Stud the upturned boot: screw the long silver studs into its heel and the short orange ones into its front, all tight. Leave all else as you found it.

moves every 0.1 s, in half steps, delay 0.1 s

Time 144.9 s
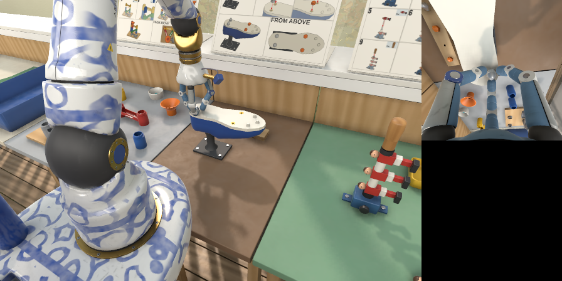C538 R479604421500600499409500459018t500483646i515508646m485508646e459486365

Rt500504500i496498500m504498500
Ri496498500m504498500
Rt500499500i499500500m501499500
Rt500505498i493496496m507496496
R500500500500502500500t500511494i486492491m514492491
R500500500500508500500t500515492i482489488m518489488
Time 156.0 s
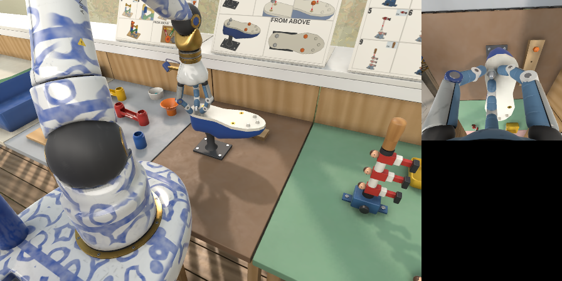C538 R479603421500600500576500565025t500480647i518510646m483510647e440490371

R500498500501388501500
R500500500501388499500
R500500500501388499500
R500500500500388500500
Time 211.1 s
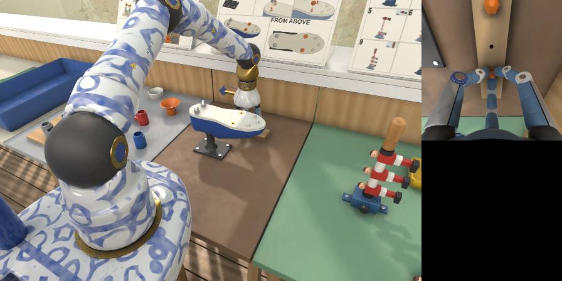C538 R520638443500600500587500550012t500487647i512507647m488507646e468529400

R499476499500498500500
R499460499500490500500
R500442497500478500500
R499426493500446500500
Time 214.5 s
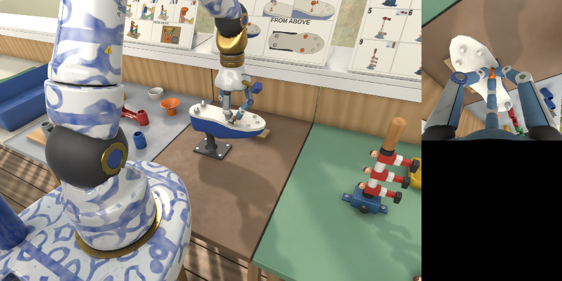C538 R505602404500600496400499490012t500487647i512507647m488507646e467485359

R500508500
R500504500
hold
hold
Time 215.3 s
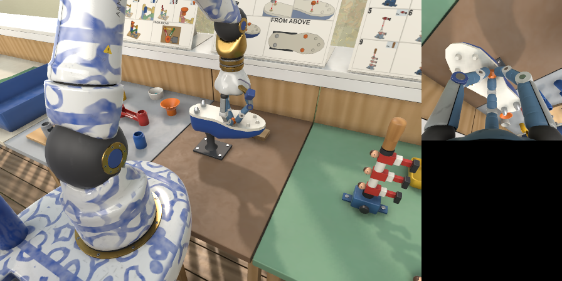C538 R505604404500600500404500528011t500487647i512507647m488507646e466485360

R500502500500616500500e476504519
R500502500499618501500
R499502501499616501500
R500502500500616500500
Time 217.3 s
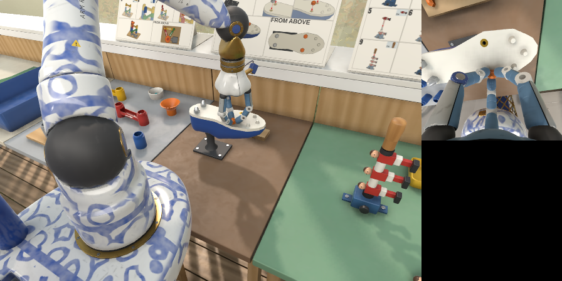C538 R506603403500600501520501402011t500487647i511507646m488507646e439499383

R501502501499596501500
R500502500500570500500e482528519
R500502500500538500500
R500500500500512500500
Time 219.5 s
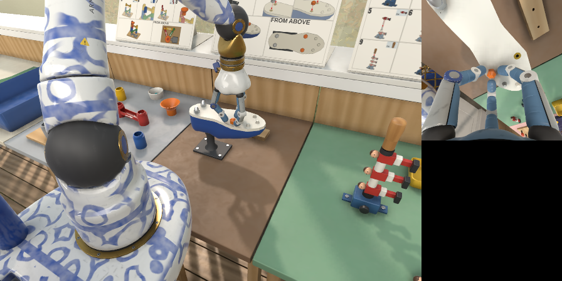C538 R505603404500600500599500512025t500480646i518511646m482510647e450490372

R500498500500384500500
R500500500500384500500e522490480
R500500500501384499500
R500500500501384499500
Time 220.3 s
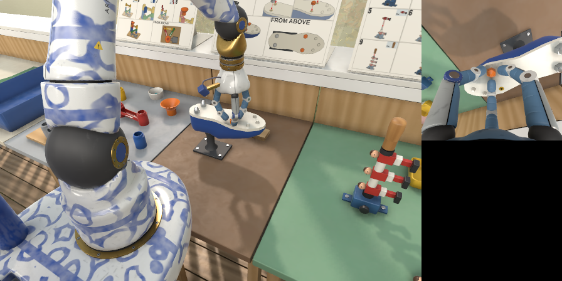C538 R505603404500600500469500595025t500480646i518511646m482510647e461486363

R500500500501384499500
R500502500501384499500
R501502499499388499500
R500504500499406499500
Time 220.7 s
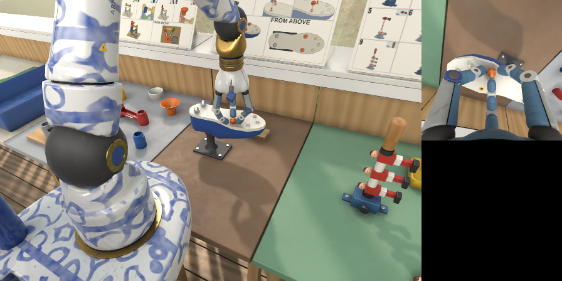C538 R505603404500600500407500538025t500480646i518511646m482510647e465485360

R499504501500428500500t500502500i498499500m503498499
R499502499500460500500t500504500i496498500m505497499
R500500497500484500500t500504500i496498500
Rt500504500i496497500m504498500
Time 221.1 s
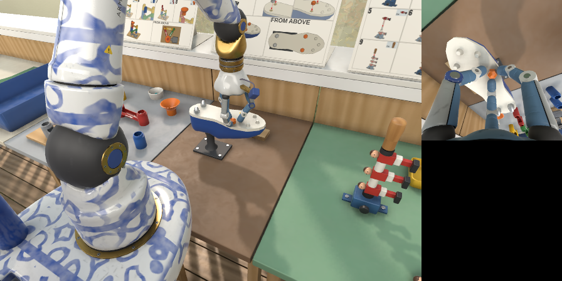C538 R505604404501600500400501494020t500482646i516509646m485508646e467485359

Rt500504500i496497500m504498500
Rt500504500i496497500m504498500
Rt500502499i497498498m503498498
Rt500507496i490494494m510494494
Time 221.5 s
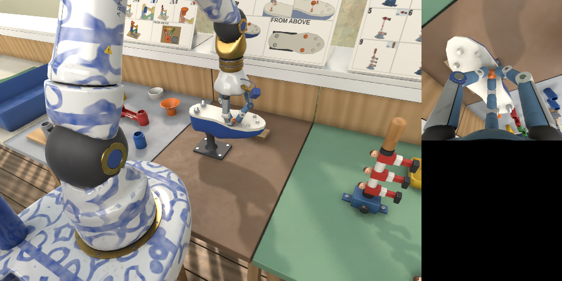C538 R505604404500600500400500493014t500485647i513507647m487507647e467485359

R500500500500502500500t500513493i483490489m517490489
R501500501500508500500t500514492i482490488m518490488
R500498500500530500500
R500498500500554500500t500513493m517490489
R500498500500584500500
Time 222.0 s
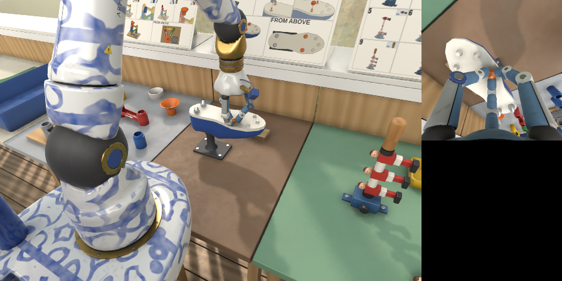C538 R505604404500600500400500509011t500487646i512507646m489507646e466485359

R500498500500604500500e479502516
R500498500500614500500
R500498500500616500500
R500498500501614501500
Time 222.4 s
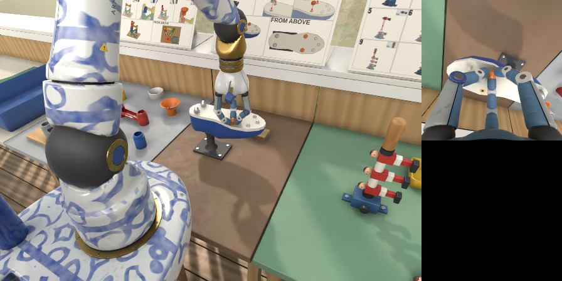C538 R505604403500600499434501575011t500487646i512507646m489507646e462486363

R500498500501616501500e476506519
R500498500499616501500
R500498503499614501500
R500498500500614500500
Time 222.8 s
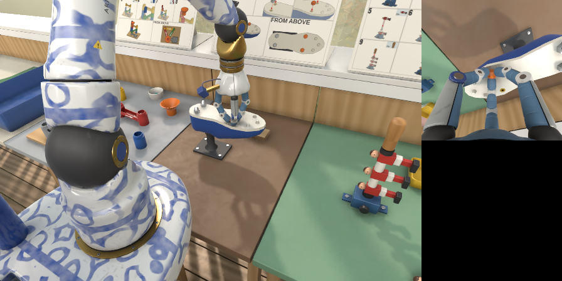C538 R505604403500600499515501599011t500486646i512507646m489506646e457487367

R500498500500616500500
R500498500499616501500e473512521
R500498500499614501500
R500498500500614500500
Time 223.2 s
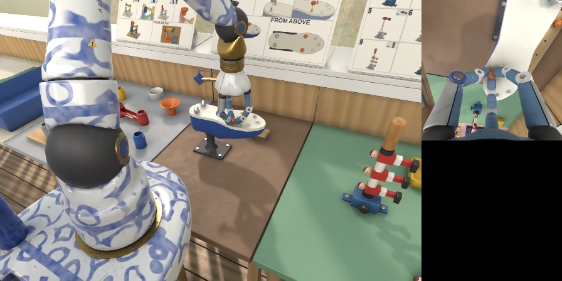C538 R506604403499600499585501553011t500486646i512507646m488507646e452490371

R500498500500616500500e469516526
R501498501500616500500
R500498503499616501500
R499498501500614500500
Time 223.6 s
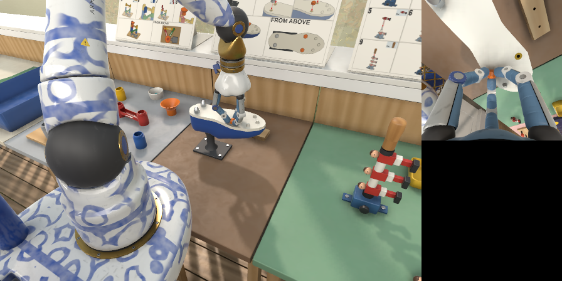C538 R506604403500600500595500470011t500486646i511507646m488506646e445494377

R500500500500614500500e465528530
R500498500500614500500
R501498501499614501500
R501500501499614501500
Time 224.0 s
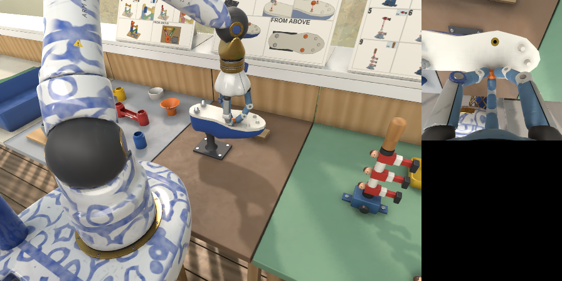C538 R506604403500600500540500408011t500487646i511507646m488507646e439500383

R500500500499612501500e472538531
R500500500500594500500
R501498501500572500500t500509495i487493492m513491492
R500496500499542501500t500503499i495497498m505497498
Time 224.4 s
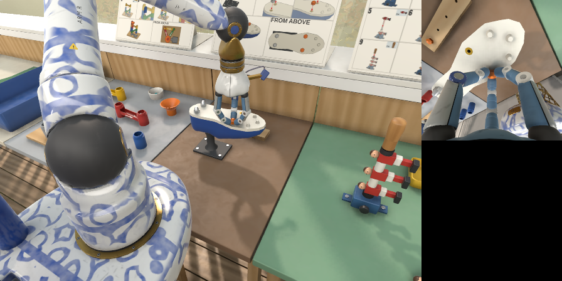C538 R506604403500600501467501406011t500487645i512507646m488507646e433506388

R500496500499514501500t500499500i500501500m499500500
R500496500500484500500t500499500i501500500m499500500
R500496500501458499500t500498499i501500499m498500499
R501496499501424499500t500498500i501500499m498501499
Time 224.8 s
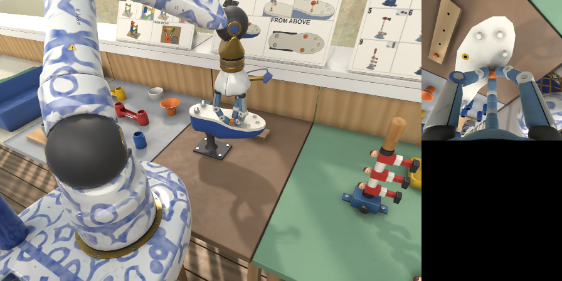C538 R506603404500600501459501409015t500485646i514509647m487508647e433506388

R501498499500398500500t500497500i502501499m498502499e522470477
R500500500500386500500
R499500501501382499500m499501500
R500498500501382499500t500498501i502501501m498500501
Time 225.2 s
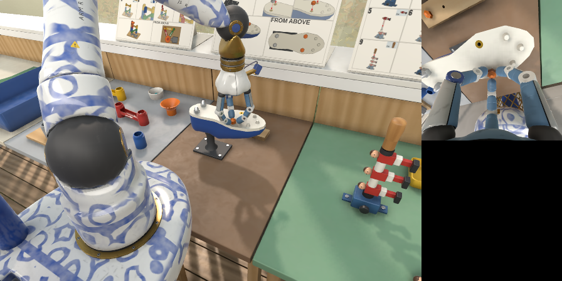C538 R506603404500600500537500407020t500482646i515509646m485510645e440498381

R501498499501384499500m498500501
R500500500501384499500t500498501e529476473
R499500499500384500500m499501500
R499498499500384500500t500499500i501500500
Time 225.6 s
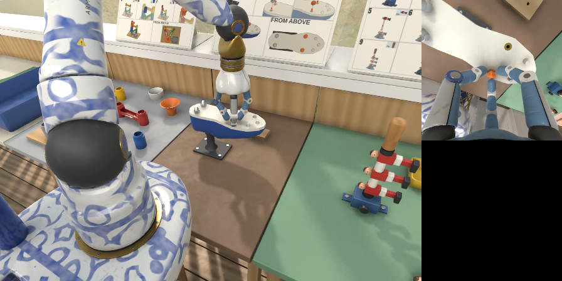C538 R506603404500600500595500469023t500481647i517510646m483510646e447492375

R500498500501384499500t500499500
R500498500501384499500
R500500500500382500500
R500500500500382500500e522490483
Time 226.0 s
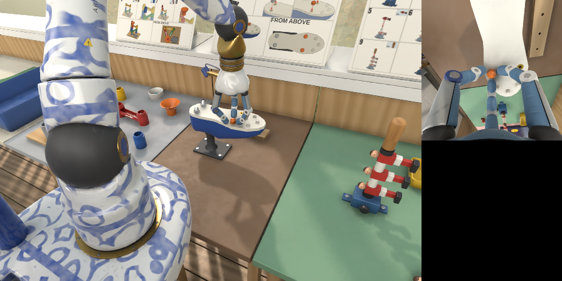C538 R505603404500600500585500553025t500480647i517510646m482510646e453488369

R501500499501382499500
R500498500501384499500
R500498500500384500500
R500500500499382499500
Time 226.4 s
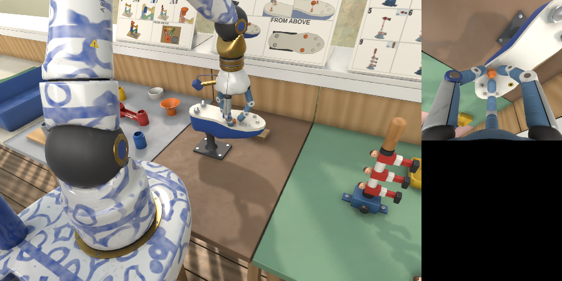C538 R505603404500600500513500599025t500480647i518510646m482510646e458486365

R500500500500384500500
R500500500500384500500
R500500500501384499500e514496486
R500500500501382499500
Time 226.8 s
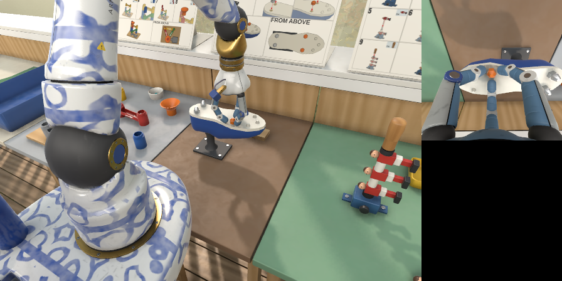C538 R505603404500600499433500574025t500480647i518510646m482510646e463485361

R499502499500386500500
R501502499500406500500
R500502500500428500500t500503500i498499500m502499500
R500502500500458500500t500505500i496498500m503498500
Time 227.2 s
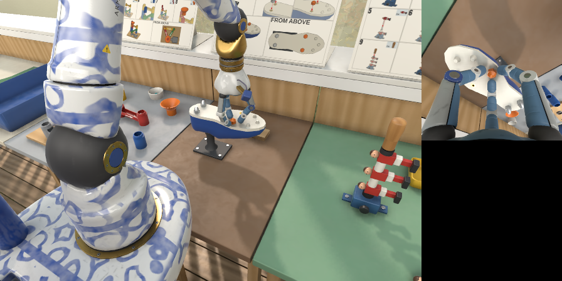C538 R505604404500600500400500506025t500480647i518510646m482510646e466485359

R500500500500484500500t500505500m503498500
R500500500t500505500i496498500m504498500
Rt500505500i496497500m504498500
R500500500500500500500t500503500i498499500m504498500
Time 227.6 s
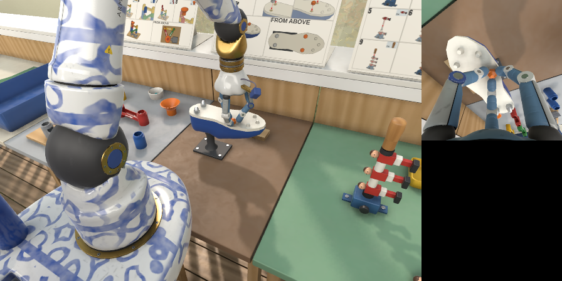C538 R505604404500600500400500493016t500485647i514508647m486508646e467485359

Rt500500499i500500499m504498500
Rt500505498i494496497m504497498
R499500499500502500500t500511495i487492493m510494494
R499500499500508500500t500513494i485491492m512493492
R500500500500530500500
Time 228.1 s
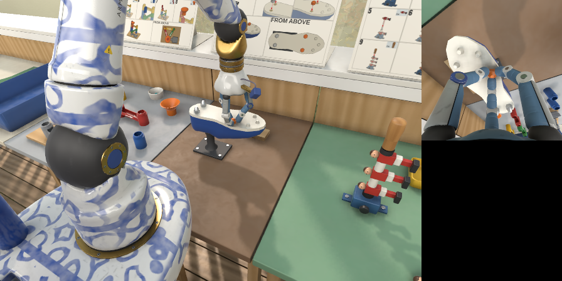C538 R505604404500600500400500494012t500487647i512507646m488507646e467485359

R500500500500556500500
R500500500500582500500
R500500500500602500500t500513493i485491491m513492491e479504516
R499498501500614500500t500514493i483490490m515491491
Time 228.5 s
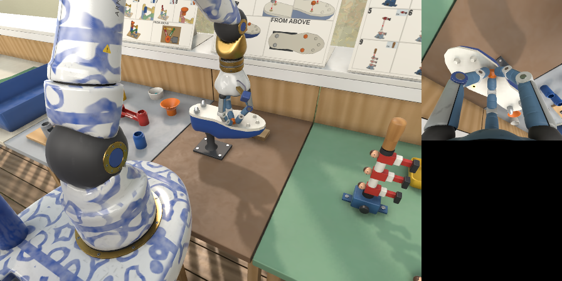C538 R505604404500600500405500532011t500487647i512507646m489507646e465485360

R499498501500616500500t500515492i481489488m517490489
R499500501500616503500
R499498501500614503500e478506520
R499498501500616500500i482490489
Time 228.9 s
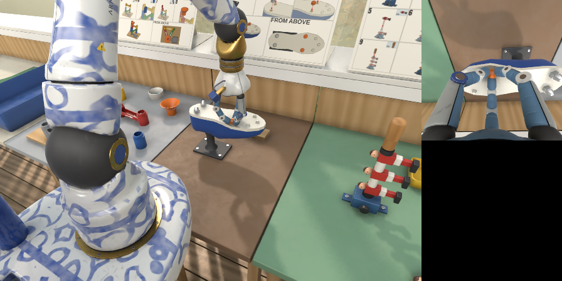C538 R505604403500600500472500596011t500487647i512507646m489507646e459486365

R499498501500616500500
R501498501500616500500
R500500503499616501500
R500498503500616500500e473512524
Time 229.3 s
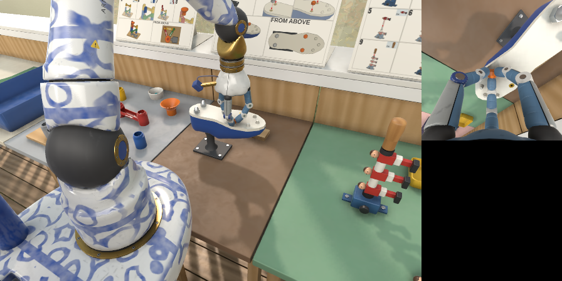C538 R505604403500600499554501584011t500487647i512507646m488507646e455488369

R501498501500616500500
R500500503500616500500
R501500501500614500500e471518527
R501498501500614500500
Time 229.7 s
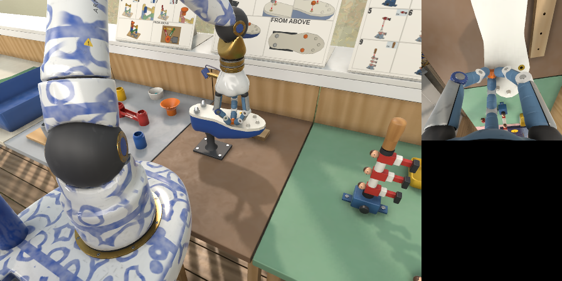C538 R505604403500600500599501513011t500487647i512507646m488507646e448491374

R501500501500616500500
R501500501500616500500e468526530
R501500501499616501500t500516492i483488489
R501500501499616501500
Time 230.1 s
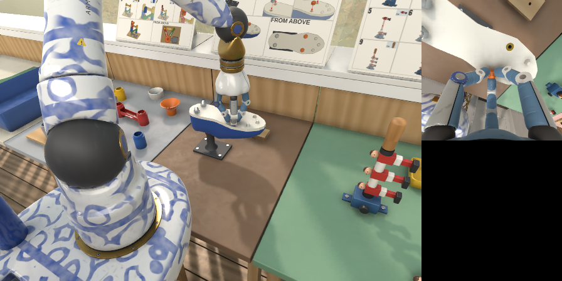C538 R506604403500600500575500433011t500487646i512507646m488507646e442497380

R501500501500616500500e468534530
R501500499500616500500
R501500499499612501500
R501500499499594501500e478534528
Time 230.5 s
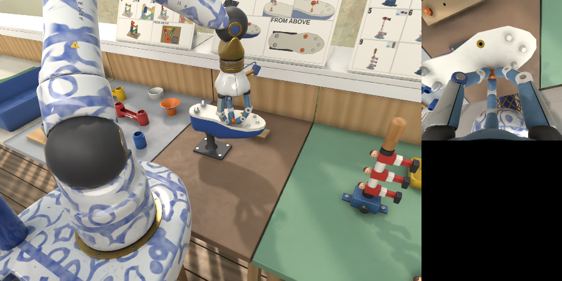C538 R506604403500600501498501400011t500488647i512507646m489507646e435503386

R500500500499570501500t500512494i487491492m513492492
R500498500500540500500t500504498i495497498m505497498
R501496499t500499500i500501500m499500500
R501496499500484500500t500499500i501500500m499500500
